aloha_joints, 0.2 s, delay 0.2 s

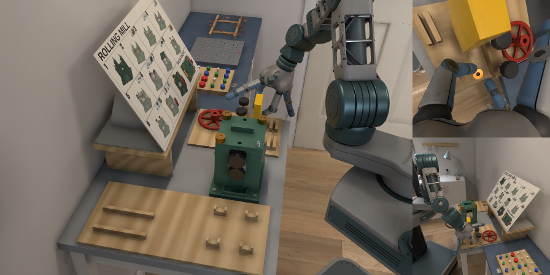R joints -20 56 33 113 -31 35 6, 572 -16 43, 17 39 -90, 91 -41 0, 30, tips 0 -25 157, 124 0 138, 0 24 157, -123 0 139. Torso joints 589. Base. Camera -187 835 849, 60 -49 -63, -63 -77 0
[-0.355, 0.974, 0.583, 1.977, -0.533, 0.607, 0.108, 0.19, 0.000, -0.025, 0.157, 0.124, 0.000, 0.138, 0.000, 0.024, 0.157, -0.123, 0.000, 0.139, 0.589, 0.000, 0.000, 0.000]

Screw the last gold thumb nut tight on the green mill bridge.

[-0.352, 0.968, 0.648, 1.974, -0.512, 0.550, 0.073, 0.20, 0.000, -0.026, 0.157, 0.124, 0.000, 0.138, 0.000, 0.026, 0.158, -0.124, 0.000, 0.138, 0.589, 0.000, 0.000, 0.000]
